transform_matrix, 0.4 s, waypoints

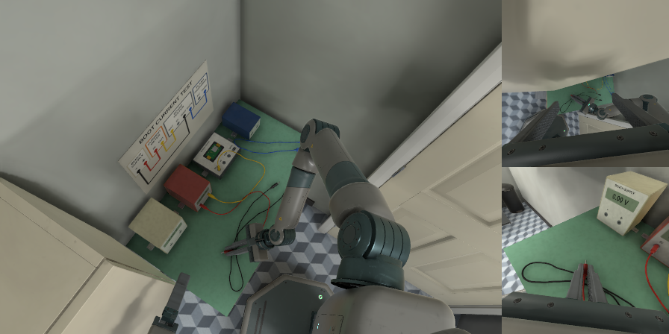R 387 -250 19, 65 24 -72, 35 -94 0, 11. L 452 -46 480, 7 -65 -76, -21 -75 62, 128. Base. Camera 301 -71 1311, 6 -38 -92, -98 -22 3
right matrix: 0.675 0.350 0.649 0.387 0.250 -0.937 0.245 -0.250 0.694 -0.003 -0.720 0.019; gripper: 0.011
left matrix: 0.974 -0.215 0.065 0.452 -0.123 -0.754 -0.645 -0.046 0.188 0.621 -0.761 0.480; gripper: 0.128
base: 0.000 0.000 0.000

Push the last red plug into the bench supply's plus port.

right matrix: 0.705 0.214 0.676 0.409 0.151 -0.977 0.151 -0.248 0.693 -0.004 -0.721 0.065; gripper: 0.000
left matrix: 0.974 -0.215 0.065 0.452 -0.123 -0.753 -0.646 -0.047 0.188 0.621 -0.761 0.480
